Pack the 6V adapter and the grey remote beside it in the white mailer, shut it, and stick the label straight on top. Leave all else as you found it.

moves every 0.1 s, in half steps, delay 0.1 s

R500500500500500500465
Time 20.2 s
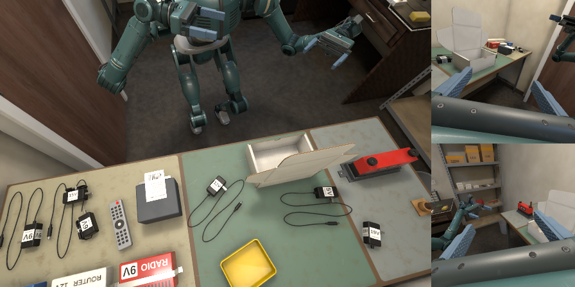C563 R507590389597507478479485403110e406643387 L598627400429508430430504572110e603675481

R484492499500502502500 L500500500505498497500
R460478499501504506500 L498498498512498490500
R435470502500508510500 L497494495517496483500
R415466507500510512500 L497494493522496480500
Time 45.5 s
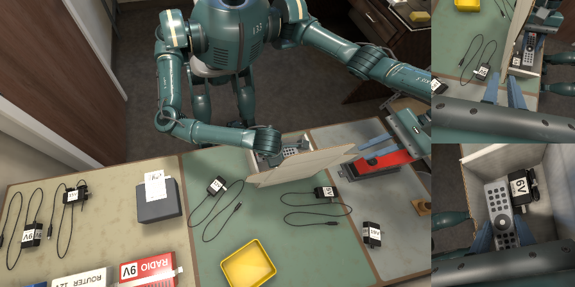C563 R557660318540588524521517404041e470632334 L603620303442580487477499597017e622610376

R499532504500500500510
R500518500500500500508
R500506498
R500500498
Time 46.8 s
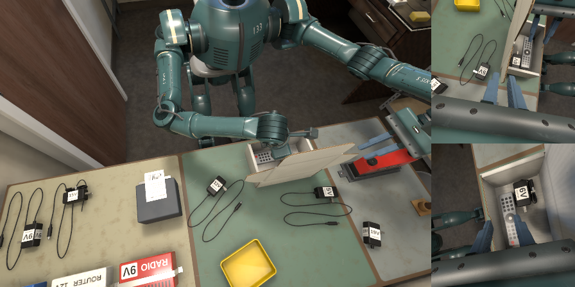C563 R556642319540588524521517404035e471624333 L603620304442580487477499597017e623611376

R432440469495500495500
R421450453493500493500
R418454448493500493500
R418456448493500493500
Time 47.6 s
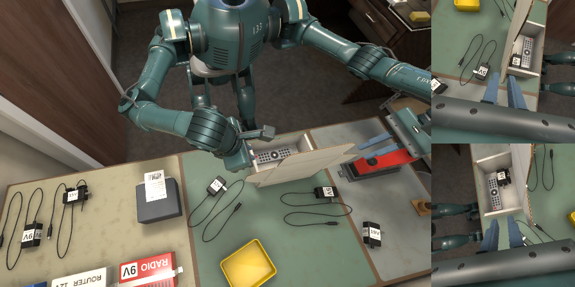C563 R524620299551585516521505402017e450613333 L603620304442580487477499597017e623611376

R504508432496504487500e521498498
R510508459497504493500
R504504487498502498500
hold
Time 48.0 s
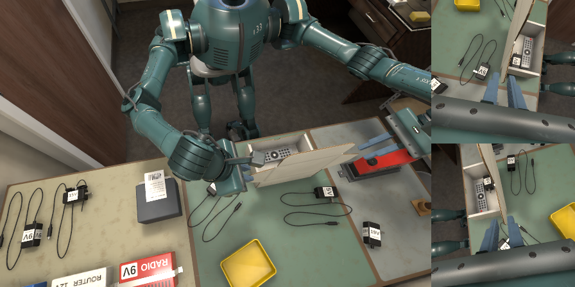C563 R524620287558581512519501402017e453612333 L603620304442580487477499597017e623611376

hold
hold
hold
R508514503 L493512505498496498500
R517528507498500500500 L486524510496494497500
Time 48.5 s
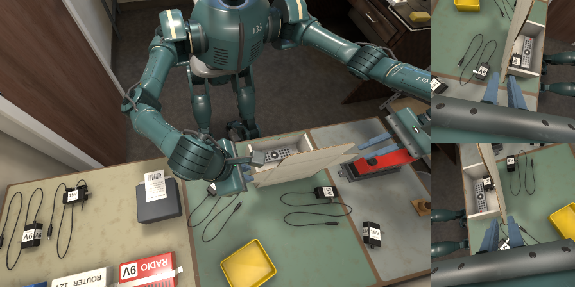C563 R524620287558581512519501402017e453612333 L603620304442581487477499597017e623611376

R521532506 L482532507498496500500
R522532504 L478532500
R522532504 L477532494
R521528506 L481528494
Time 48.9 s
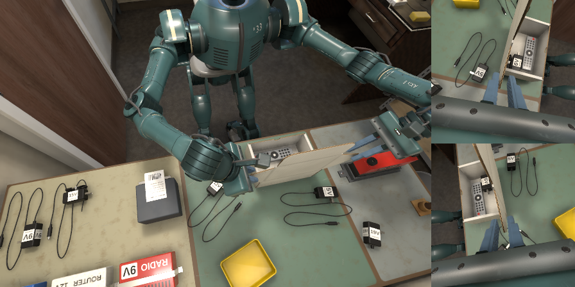C563 R529628288558581511519500402017e453616333 L598627305443581484474501597017e626618379

R514516503 L488516498
R504504501 L496506499
hold
R498500500500500500495 L500500500500500500495
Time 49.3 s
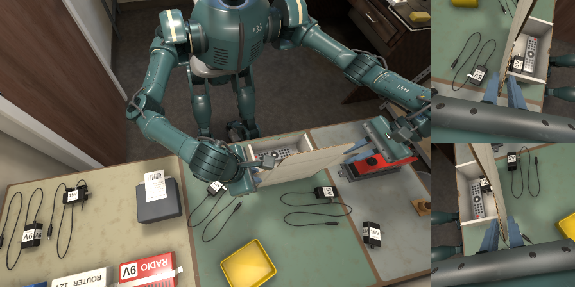C563 R531631289558581511519500402017e454618333 L596630304443581485474500597017e626620379

hold
R500500500500500500496 L500498500500500500496
hold
R500500500500500500497 L500500500500500500497
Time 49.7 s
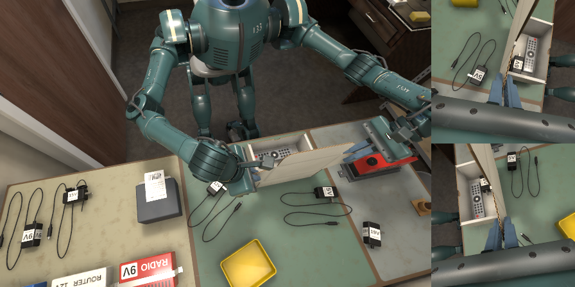C563 R531631289558581511519500402007e453618333 L596630304443581484474500597006e626620379

hold
hold
hold
R499500506498514502500 L499502506500486500500
R498500512498530502500 L496502509498470500504
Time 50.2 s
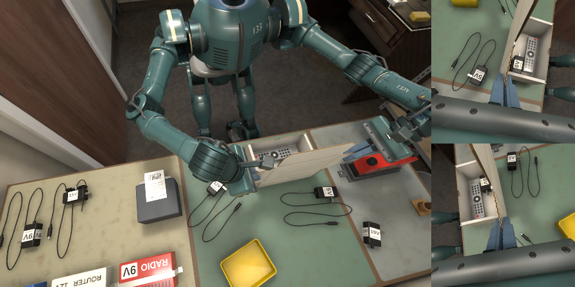C563 R531631289558581510518500402003e453618333 L596630304444581484473500596003e626620379

R499500514498536500500 L496502513498466498500
R499502514500534500500 L494500513500466498500
R502500513500534502500 L494502511500466500500
R502500513500536502500 L492502511500468500500
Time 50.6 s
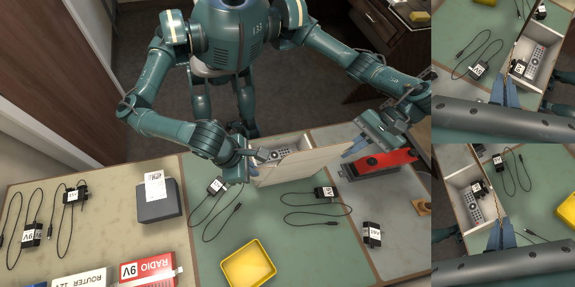C563 R530631292559581494491499400003e445620334 L595630307450581469449502586003e633625386

R504502513500536502500 L492502511500468500500
R504502513500534500500 L490502510500466498500
R504502513500534500500 L490502510500466498500
R506502513500534502500 L490502510500468500500
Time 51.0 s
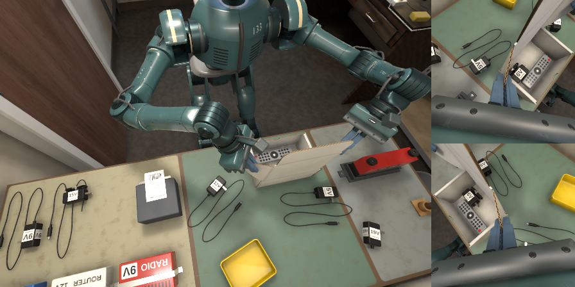C563 R531631295555581478465498406003e441620335 L594630309460581456428503570003e637627392

R506502511500534502500 L490502508500468500500
R508502512500536500500 L488502508500468500500
R508502512500536500500 L488502508500468500500
R508502510500534500500 L487502506502468500500
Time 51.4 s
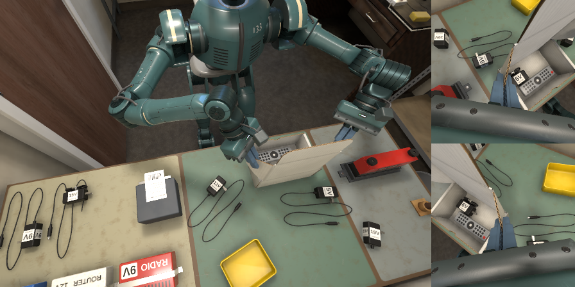C563 R532631298547580463441498420003e441619335 L592630311473580446413503549003e639627395

R510502510500534500500 L487502506502468500500
R510502510500534500500 L487502506502468500500
R510502510500534500500 L487502504502468500500
R511502508500534500500 L485502503500468500500
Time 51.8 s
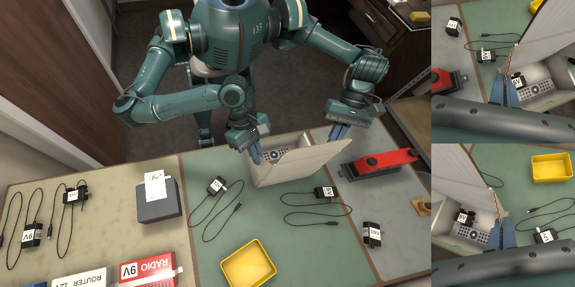C563 R534631300536579451421498438003e445617334 L589630312487579441403502525003e639626394

R513502508500532500500 L486502501500468500500
R513502506500532500500 L486502501502468502500
R513502506500534500500 L486502501502468502500
R513502506500534498500 L486502501500468502500
